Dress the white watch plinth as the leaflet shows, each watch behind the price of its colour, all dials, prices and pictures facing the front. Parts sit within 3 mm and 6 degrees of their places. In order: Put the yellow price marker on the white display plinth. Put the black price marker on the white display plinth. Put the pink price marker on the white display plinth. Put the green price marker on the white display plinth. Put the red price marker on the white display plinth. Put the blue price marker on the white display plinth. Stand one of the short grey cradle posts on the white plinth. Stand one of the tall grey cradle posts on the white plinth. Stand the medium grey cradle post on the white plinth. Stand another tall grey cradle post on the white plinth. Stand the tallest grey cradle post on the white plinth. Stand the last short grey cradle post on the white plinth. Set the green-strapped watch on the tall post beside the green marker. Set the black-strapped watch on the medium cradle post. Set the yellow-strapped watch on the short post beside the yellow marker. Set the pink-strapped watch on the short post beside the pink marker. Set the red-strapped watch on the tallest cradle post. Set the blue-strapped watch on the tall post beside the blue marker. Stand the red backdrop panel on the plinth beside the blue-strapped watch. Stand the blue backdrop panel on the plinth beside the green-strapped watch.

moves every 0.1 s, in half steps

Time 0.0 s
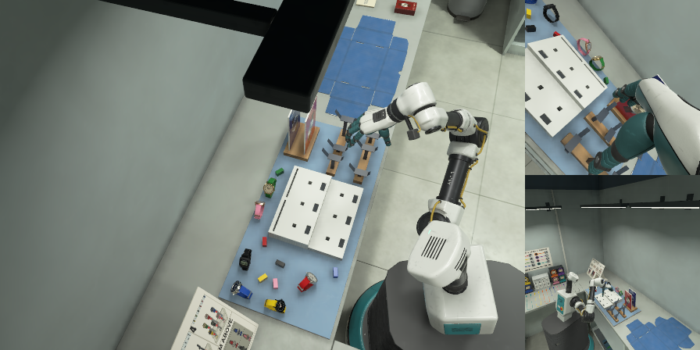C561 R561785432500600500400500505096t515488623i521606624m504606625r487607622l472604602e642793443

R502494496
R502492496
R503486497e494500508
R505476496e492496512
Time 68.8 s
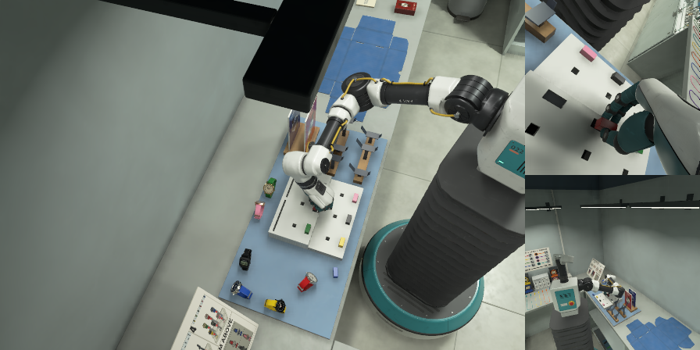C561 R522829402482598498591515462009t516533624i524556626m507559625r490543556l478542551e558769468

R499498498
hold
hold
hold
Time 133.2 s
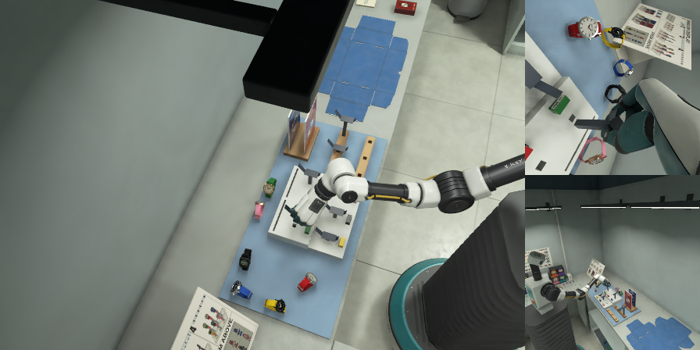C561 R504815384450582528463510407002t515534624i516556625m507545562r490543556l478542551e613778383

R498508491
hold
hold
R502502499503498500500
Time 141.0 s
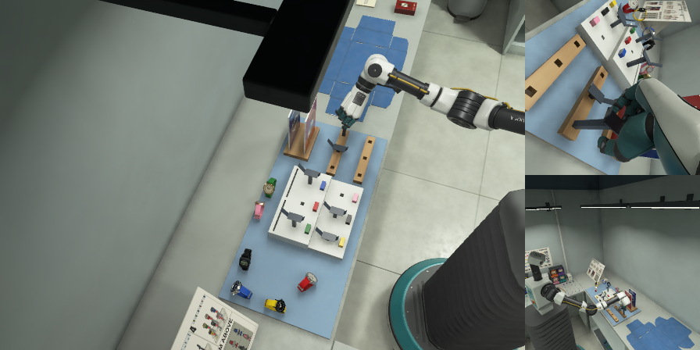C561 R552821479468594512464500407023t515520624i515573625m506544574r490541566l478540559e636773449

R503498497
hold
hold
Rt501505500i500496500
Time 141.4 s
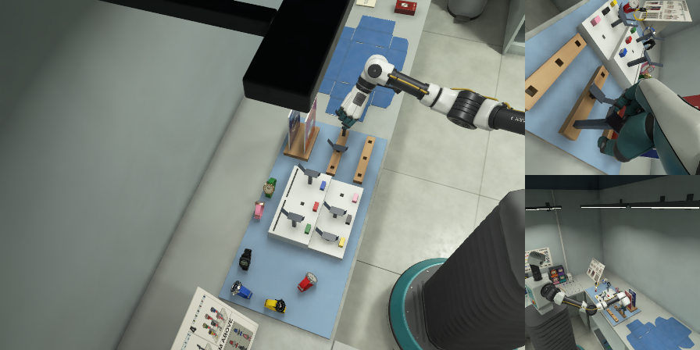C561 R552822479468594512464500407023t515520624i515573625m506544574r490541566l478540559e636773449

hold
Rt500504500
Rt500503500i500496500
Rt500503500i500496500
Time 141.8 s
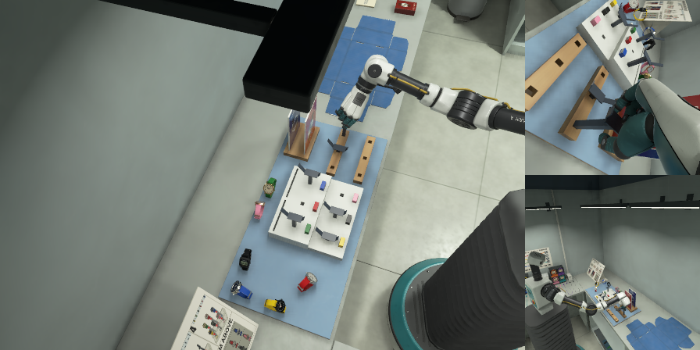C561 R552822479468594512464500407016t515525624i515568625m506544574r490541566l478540559e636773449

Rt500503500
Rt500503500i500496500
Rt500503500i500496500
Rt500504500i500496500
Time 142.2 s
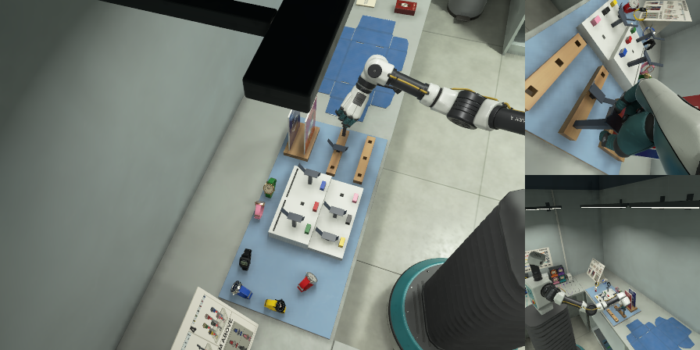C561 R552822479468594512464500407010t515529624i516564625m506544574r490541566l478540559e636773449

Rt500499500i500496500
Ri500496500
Ri500496500
Ri500495500
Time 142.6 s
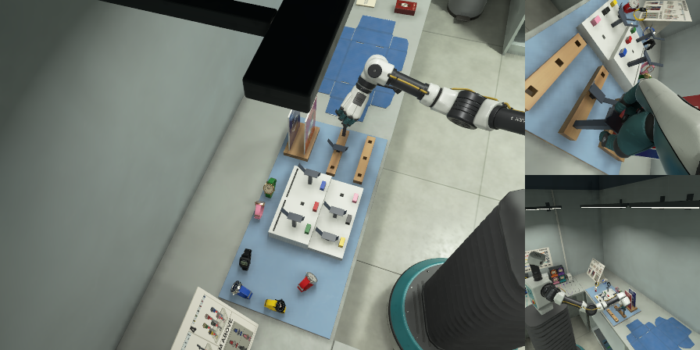C561 R552822479468594512464500407009t515528624i516559625m506544574r490541566l478540559e636773449

Ri500495500
Ri501495500
Ri501495500
Ri501495500
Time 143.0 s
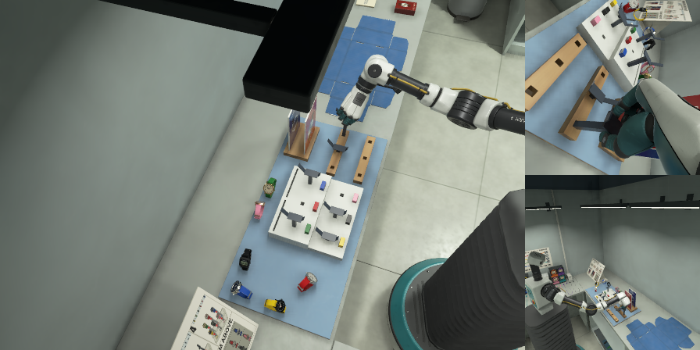C561 R552822479468594512464500407007t515527624i517554626m506544574r490541566l478540559e636773449

Rt500505499i500496498
Rt500510498i501493497m501500497r500500497l501500498
Rt501514497i502490495
R503492497t501511498m500500497r500500497l501500497
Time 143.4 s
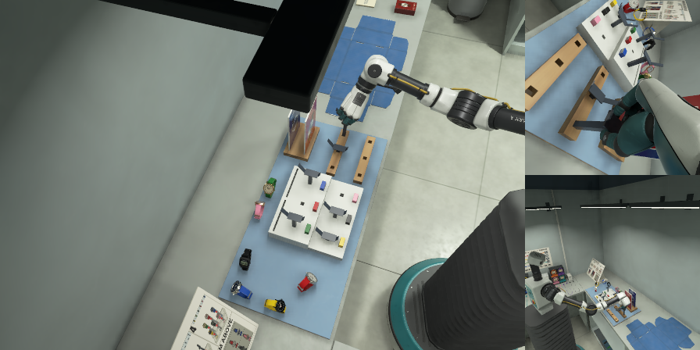C561 R552822479468594512464500407003t515530624i517553625m506544572r490541564l479540558e636773449

R503478497i502488496m500500497r500500497
R502460496m500500497r500500497l500500498
R497454484m500500497r500500497l500500498
R487454466m500500497r500500497l500500498
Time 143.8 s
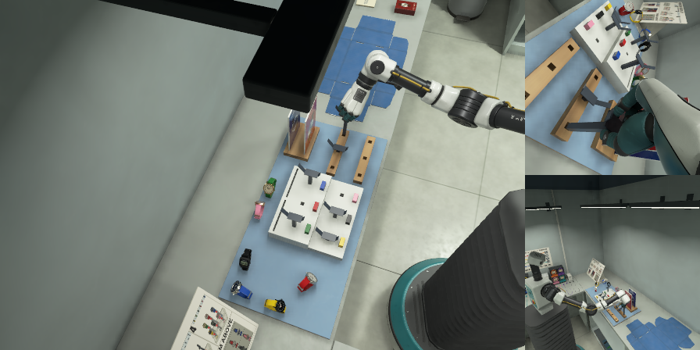C561 R552815478468594512464500407003t515531624i517553626m506544568r490540560l479540555e637772450

R472452443501498502500
R458446423t501510497m500500497r500501497l500501498
R451444413500498503500
R450446408500498503500m500500497l500501498
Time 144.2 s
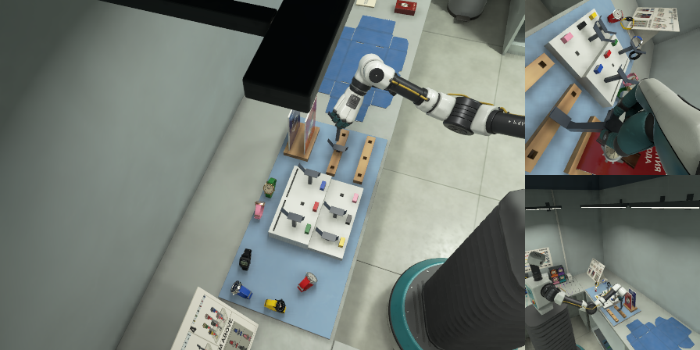C561 R542805462467594512465500406003t515531624i517553626m506544565r490541557l479541552e633774445

R453450409501498504500
R453450406500498506500m500501498r499501499l500501499
R453452406501498507500
R455454404501498507500
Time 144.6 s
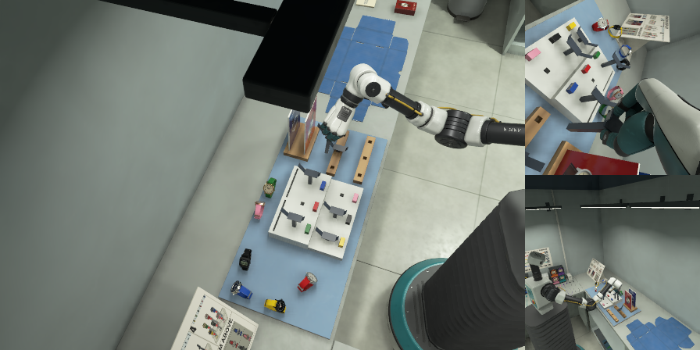C561 R533796446464592512466499406003t515531624i517553626m506545563r490542557l478541551e625776434

R455460402502500506500
R455466402502502506500
R452478399502502506500
R456494400505502506500
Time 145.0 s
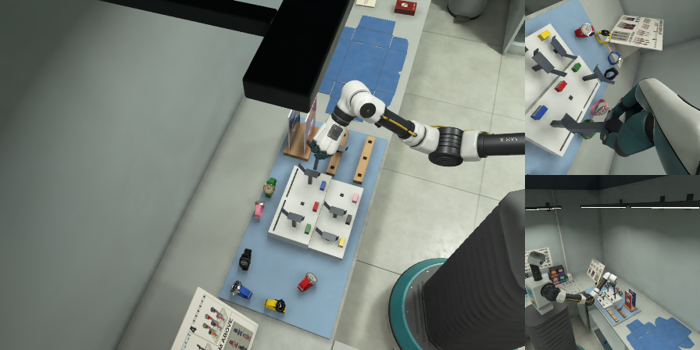C561 R522790423460591514465499406003t515531624i517553626m506545563r490542556l478542551e616776419

R459520403508502503500
R463542411510502502500
R468562422511502501500
R476570436514504501500
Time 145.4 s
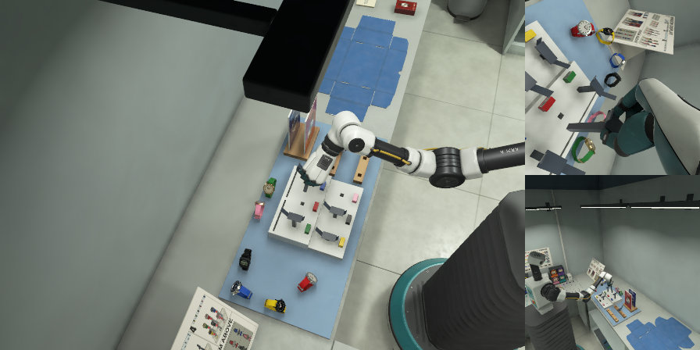C561 R514800406459589521464506407003t515531624i517553626m506545563r490542556l478542551e612777402

R486562456511502501500
R493542477506502500500
R498520491
hold
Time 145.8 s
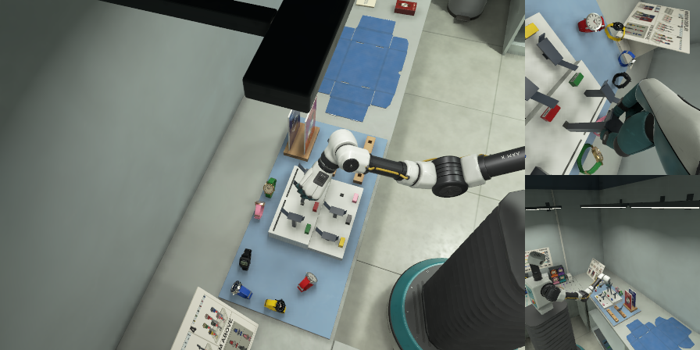C561 R512809402460588525463509408003t515531624i517553626m506545563r490542556l478542551e612779396

R503498497501500502500
R503496497
hold
hold
R500500494502502499500
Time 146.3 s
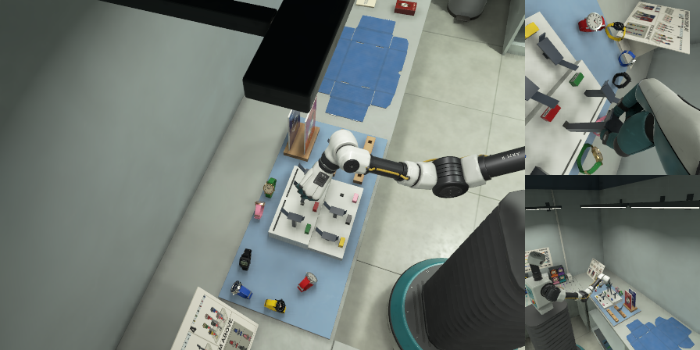C561 R512809402459588525463509408003t515531624i517553626m506545563r490542556l478542551e613779395

R498504491504502499500
R499506490
R502506496
R503504497
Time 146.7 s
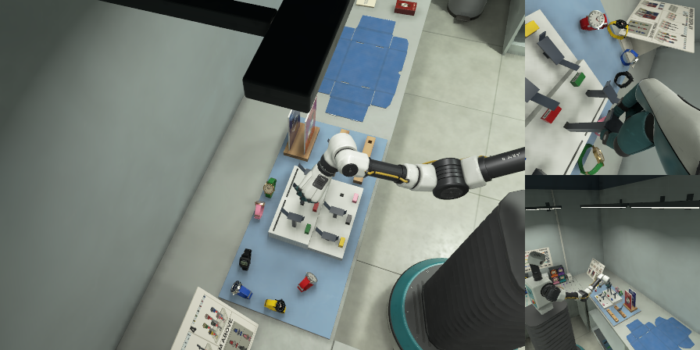C561 R511810401460587527462511408003t515531624i517553626m506545563r490542556l478542551e612779394

R503502497
R503500495
R503500492
R506498489t502510497r500501499
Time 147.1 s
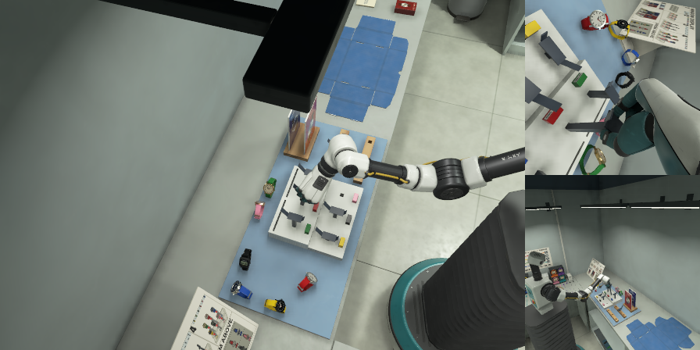C561 R512812400460587527462511408003t515531624i517553626m506545563r490542556l478542551e613779394

R506496489
R503496497495502497500
R497494508489502494500
R495494515483500493500
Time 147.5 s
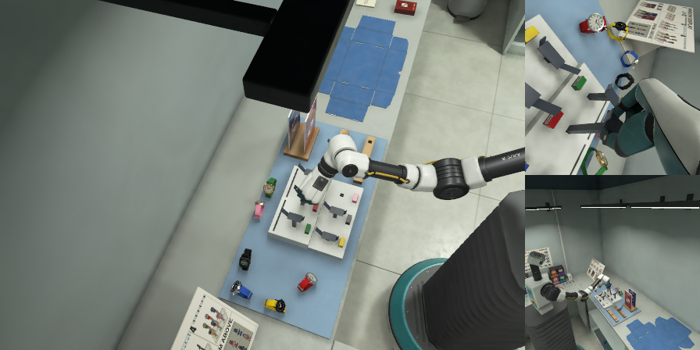C561 R512811400462589525461509408003t515530624i517553626m506545563r490543556l478542551e612778395

R493496517482500492500
R496498517483500493500
R496496511485500495500
R500496506
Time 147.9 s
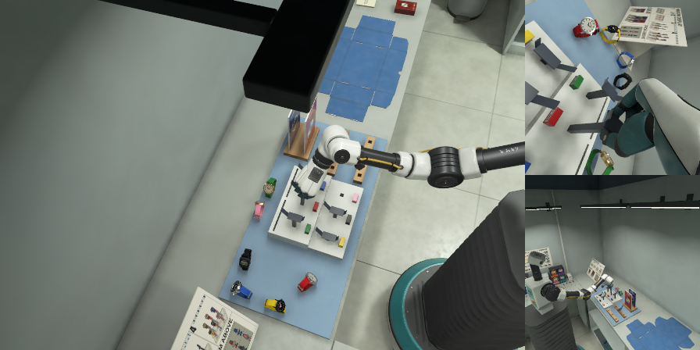C561 R510812403466593515462501408004t515530624i517553626m506545563r490543556l478542551e609773401

hold
hold
hold
R502498499
R500502500500502500500
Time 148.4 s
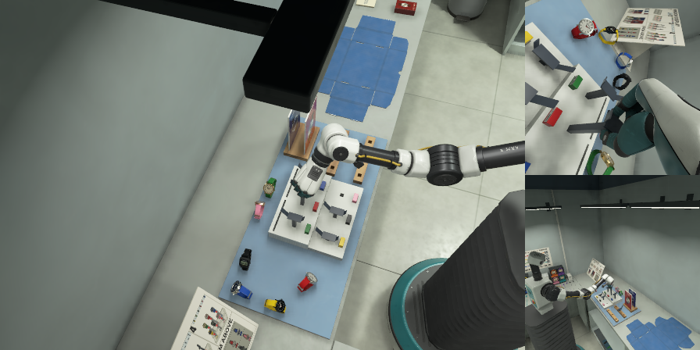C561 R510812404467594513462499408004t515530624i517553626m506545563r490543556l478542551e609772401

R501510502t503511498i501490496
R501516502
R503514500
R502504499
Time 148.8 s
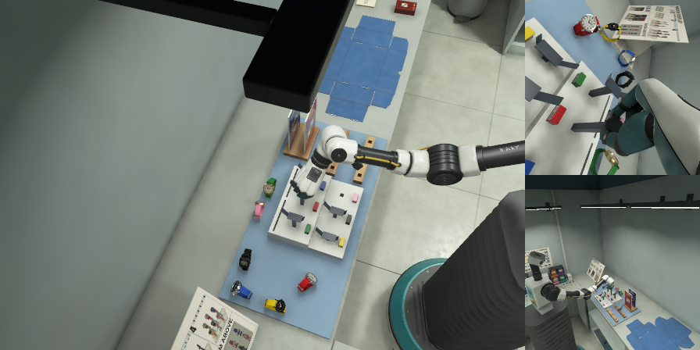C561 R510815404467594513461499408003t516531624i516553625m506545563r490543556l478542551e609772402

hold
hold
Rt502508498i502492497
Rt501503499i501497499
Rt500499500i500501500
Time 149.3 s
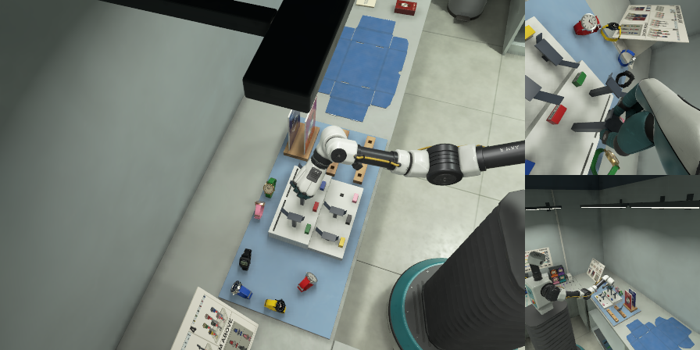C561 R510815404467594513461499408004t516531624i517554626m506545563r490543556l478542551e609772402

Rt500497500i499503500
Rt500495500i499505500
Rt500485500i498520499m500499505r500498504l501498502
Rt500489500i499518500m500499504r500499504l501497503
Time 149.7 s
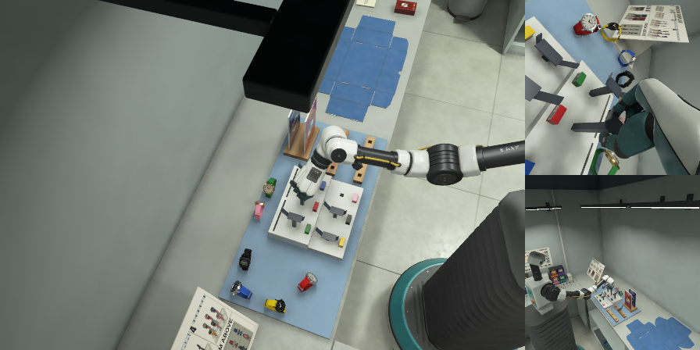C561 R510815404467594513461499408013t515524624i516560626m506545563r490542556l478541551e609772402

Rt500496500i499513500m500499508r500498507l500498506
Ri500503500m500500506l500500504
Rm500500506r500500504l501500503
R503494497m500500502r500500502l501500502
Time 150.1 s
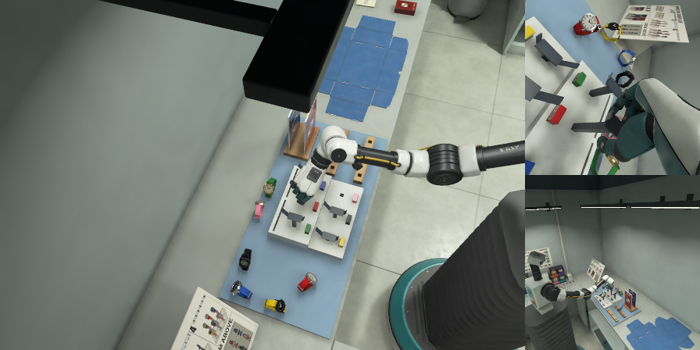C561 R510815404467594513461499408023t516520624i515573625m506544572r490540563l478539557e609772402

R503478497m500500502r500500502
R503460497r500500502l500500502
R505452506
R513456518m500500501r500500501
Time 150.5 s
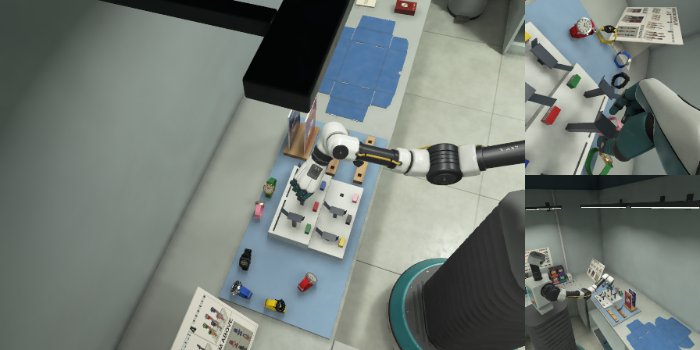C561 R510810405467594513461499408023t516520624i515573625m506544573r490541566l479539559e608772402

R527466543
R540480568497498500500
R550500586
R554514591499498498500
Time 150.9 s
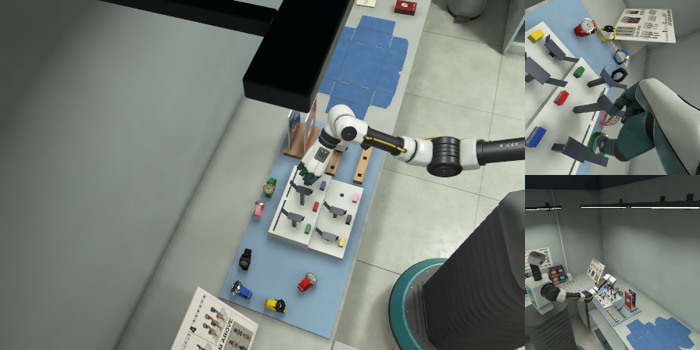C561 R517806418467594511462498408023t516520624i515573625m506544574r490541566l479539559e613775411

R557526591
R557530585
R558536582502498499500
R559538584
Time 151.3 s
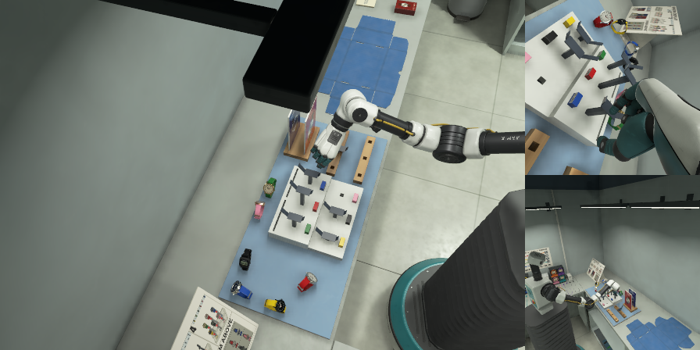C561 R529813436468594511462498407023t516520624i515573625m506544574r490541566l479539559e622780425

R559540584502498499500
R559540581502498499500
R558542577502496499500
R552540569
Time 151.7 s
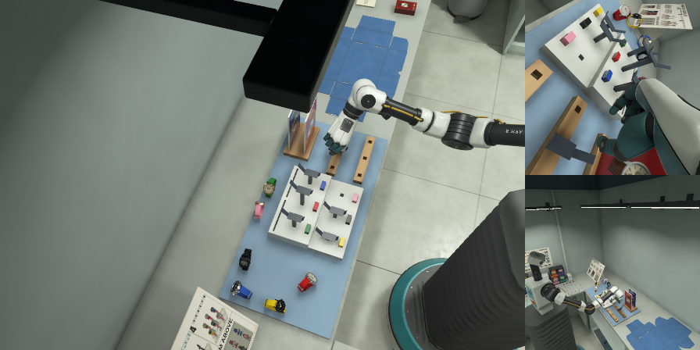C561 R541822454468594512464499407023t516520624i515573625m506544574r490541566l479539559e632782437

R537534550
R523528527
R511514506
R506502500503500500500
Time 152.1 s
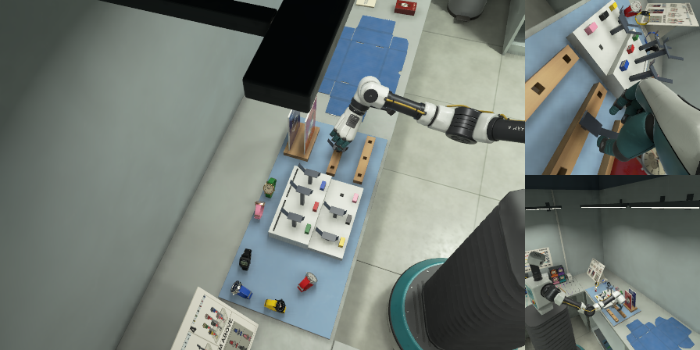C561 R546828462468594511465499406023t516520624i515573625m506544574r490541566l479539559e636781440

hold
hold
R502516499
R502534499499498498500
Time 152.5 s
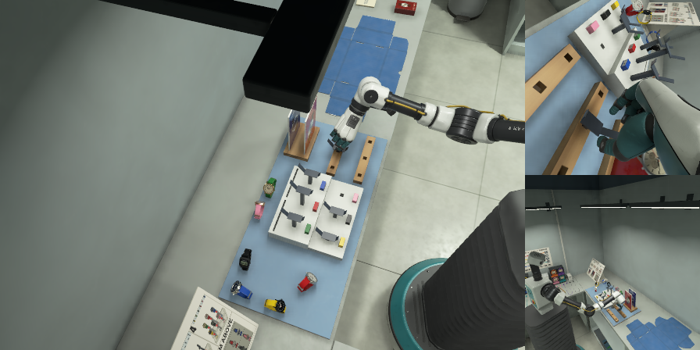C561 R546830462468594513465500406023t516520624i515573625m506544574r490541566l479539559e636782440

R503542497
R502534496
R502524496
R503512497
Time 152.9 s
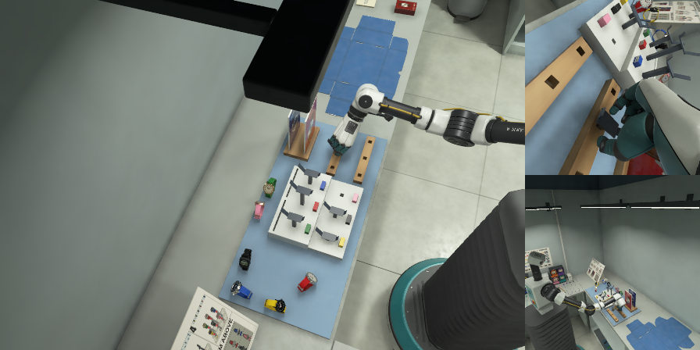C561 R546838462469594511466500406023t516520624i515573625m506544574r490541566l479539559e633781438

hold
R503498497
hold
hold
Rt500505500i500495500
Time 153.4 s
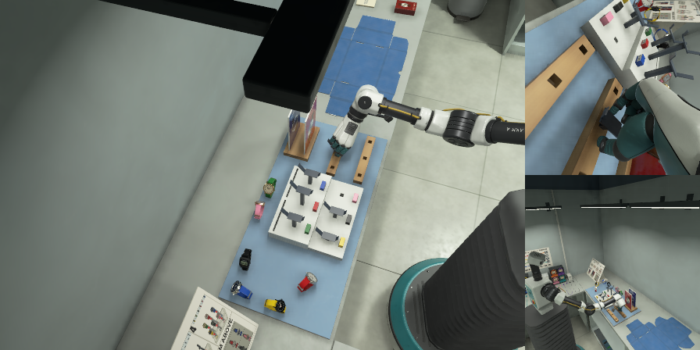C561 R546839462469594512465500406023t516520624i515573625m506544574r490541566l479539559e633781438

hold
Ri500495500
Rt500504500i500495500
Rt499504500i500495500
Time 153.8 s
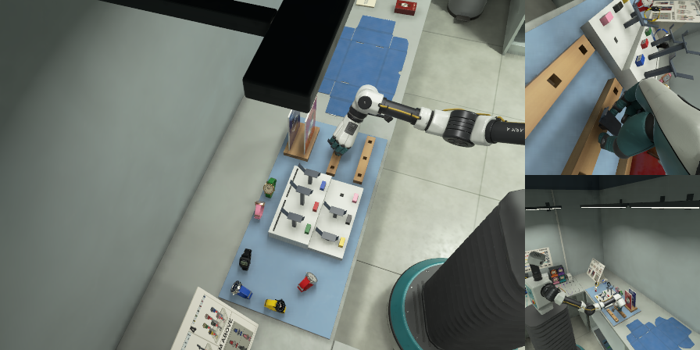C561 R546839462469594512465500406014t516526624i515566626m506544574r490541566l479539559e633781438

Rt499504500i500495500
Rt499504500i500495500
Rt500504500i500495500
Rt500504500i500494500
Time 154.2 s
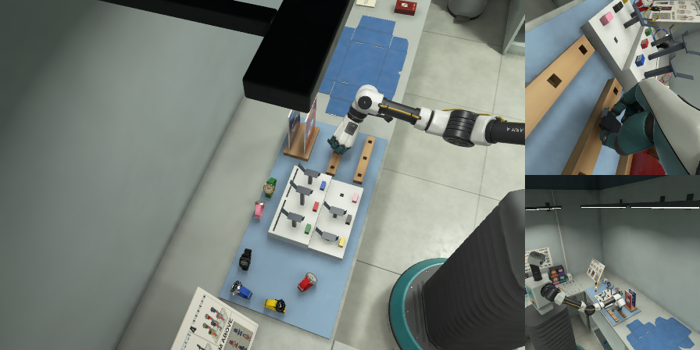C561 R546839462469594512465500406008t515530624i515562626m506544574r490541566l479539559e633781438

R503496497t500501499i500498499
Rt501505498i501494498m500500499r500500499l500500499
Rt501510497i502491497m500500497r500500497l501500497
Rt501512497i502490497
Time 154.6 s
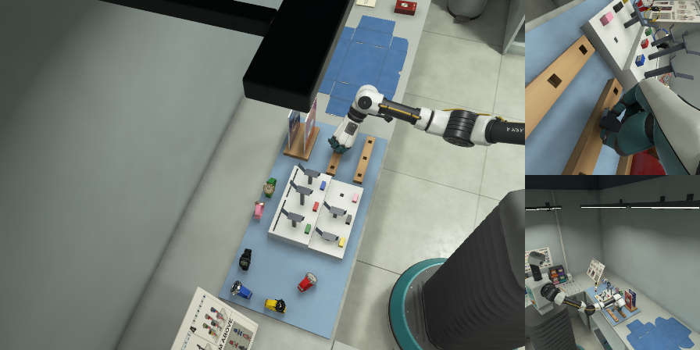C561 R546839462469594512465500406005t515531624i516559625m506544573r490541565l479539558e633781438

Rm500500497r500500497
R503486497m500500497r500500497l501500497
R503468497i501490497m500500497
R503458492502500499500m500500497r500500497
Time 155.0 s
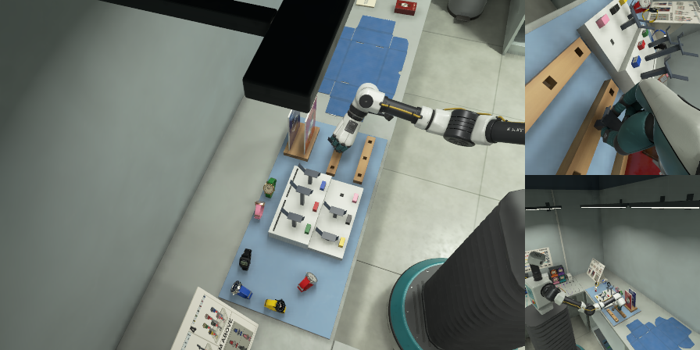C561 R546835462468594512465500406002t515534623i516558625m507544569r490540561l479539555e634781438

R502462477500500497500m500500497r500501497l500500498
R498470452500500494500
R494476423502502490500m500500497r500501497l500501498
R493482403504502489500
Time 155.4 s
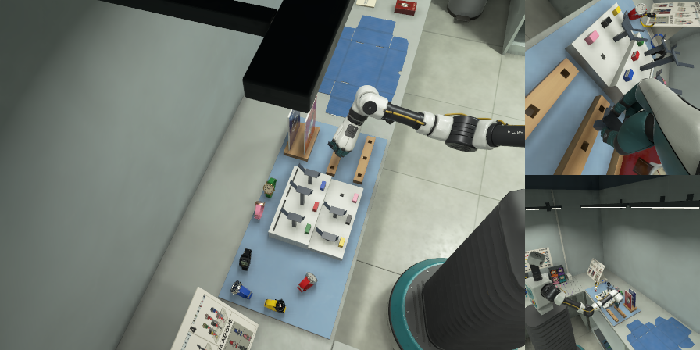C561 R545830450474596513465503406002t515534624i516557625m507544566r490541558l479540552e635785436

R492486393504502489500m500500497r500501498
R494488392502502490500
R495490390502504490500m500501498r499501499l500501499
R498492396502504490500
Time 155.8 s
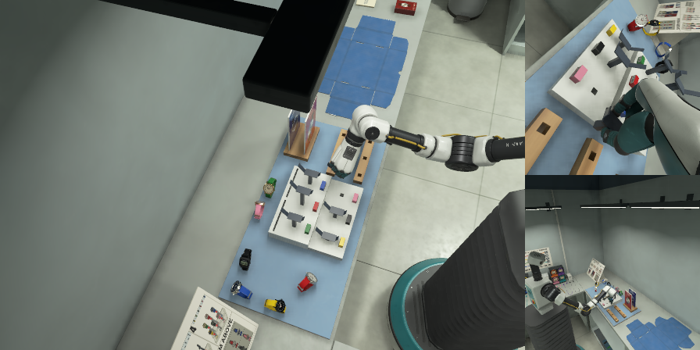C561 R544829428481597515463507407002t515534624i516557625m507545563r490542556l479541551e633792422

R497496402502504490500
R500504423502504493500
R501512452
R503514479
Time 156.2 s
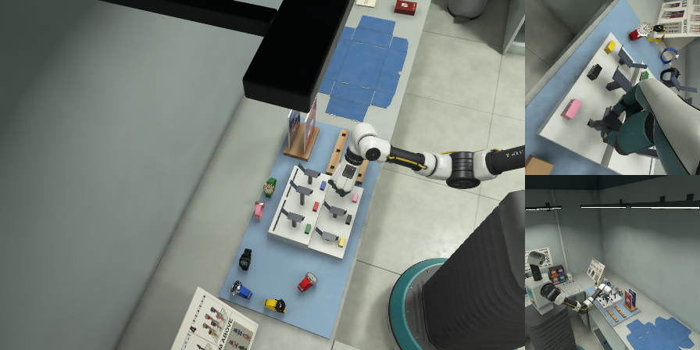C561 R544831415485597517462510408003t515534624i516557625m507545563r490542556l478541551e631795410

R502506493500500500500
R502500499
hold
hold
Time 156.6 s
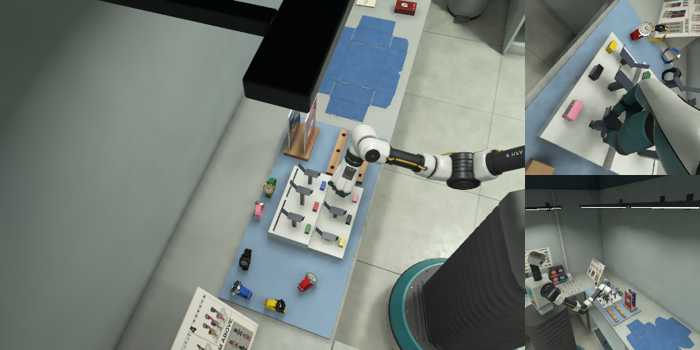C561 R544831415485597517462510408003t515534624i516557625m507545563r490542556l478541551e631796409

R502500496502498496500
R500504494503496495500
R499506496502496496500
R502506496
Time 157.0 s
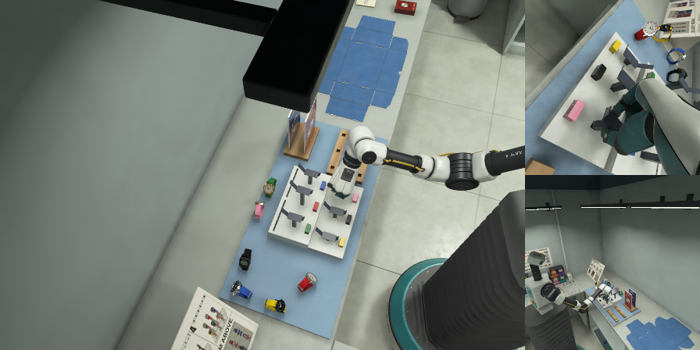C561 R543833414488598518464512407003t515534624i516557625m507545563r490542556l478541551e630795408

R502504499
R503502497
R500500497
R497500497
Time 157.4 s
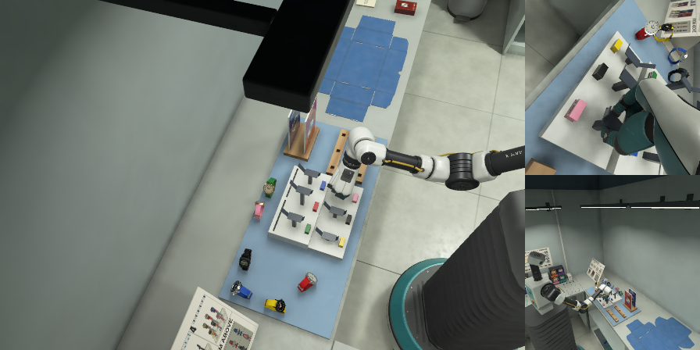C561 R543834414488598517464512407003t515534624i516557625m507545563r490542556l478541551e630795408

R496498495
R496496495
R500496497498500507500
R507498499495498515500
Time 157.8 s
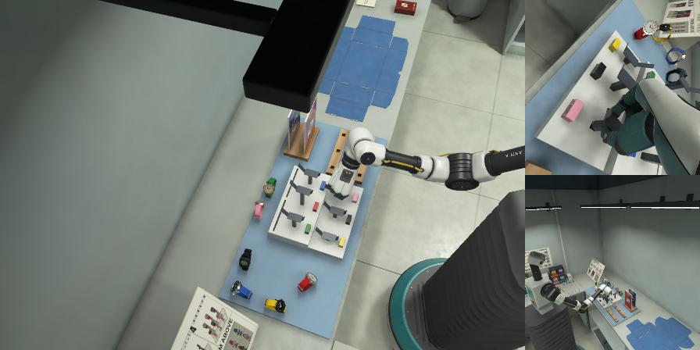C561 R542834414486598517464511407003t515533624i516557625m507545563r490542556l478541551e630794408

R511500501490498522500
R513500502490498525500
R513500502490498522500
R508500501490500519500
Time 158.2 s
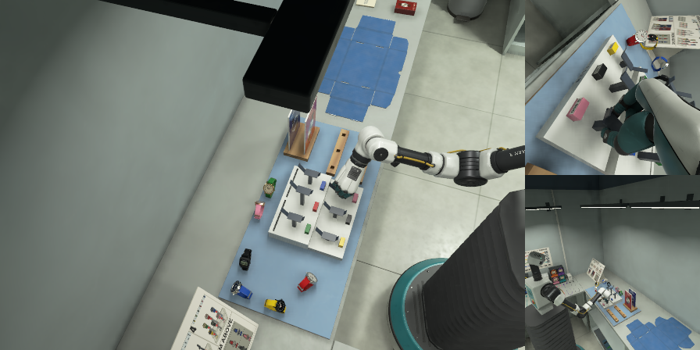C561 R544835415470595509465498407003t515533624i516557625m507545563r490542556l478541551e639799413

R504498499494500511500
hold
hold
hold
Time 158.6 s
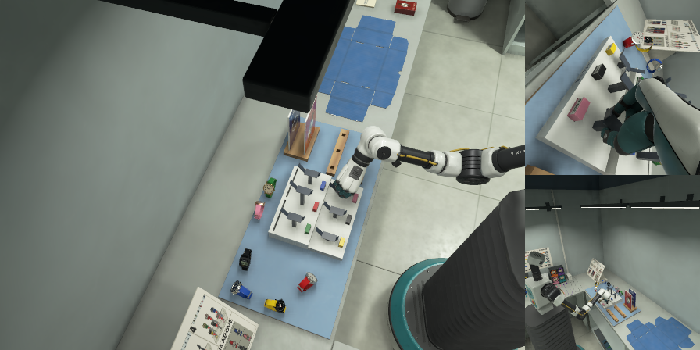C561 R544835415466594508465495407003t515533624i516557625m507545563r490542556l478541551e642800415

hold
R503500497
R504502499
R504510499501500502500
R504516499
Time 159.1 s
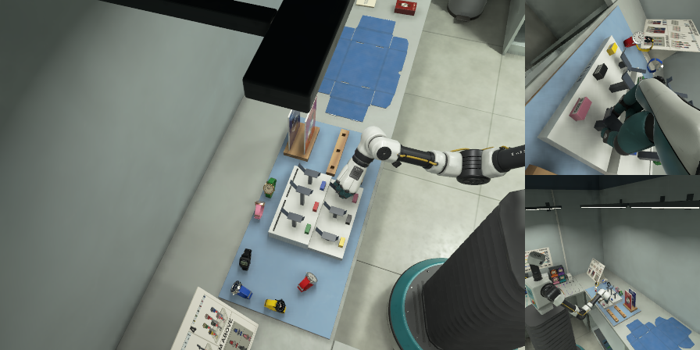C561 R544836415466594508464495407003t515533624i516557625m507545563r490542556l478541551e642801415

R504514499
hold
R502498499t502509497i501492497r500501499l500501500
hold
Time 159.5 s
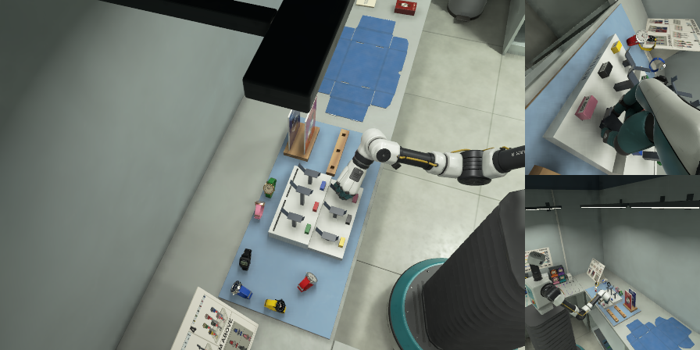C561 R545838415466594508465495407002t515534623i516557625m507545563r490542556l478541551e643801415

hold
Rt501504499i501496499
Rt499500500i500500501r500499500l500499500
Rt500498500i500502500
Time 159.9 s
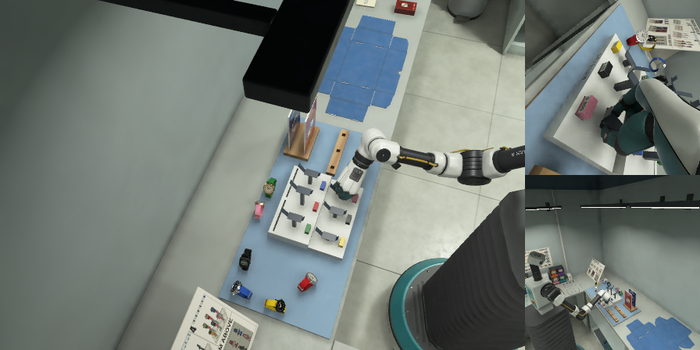C561 R545838415466594508465495407003t515534623i516558625m507545563r490543556l478542551e643801415

Rt500495500i499503499
Rt500489500i499512499m500500502r500499502l501500501
Rt500487501i499512500m500497504r500499503l501499505
Rt500487501m500500505r500499507l501499504
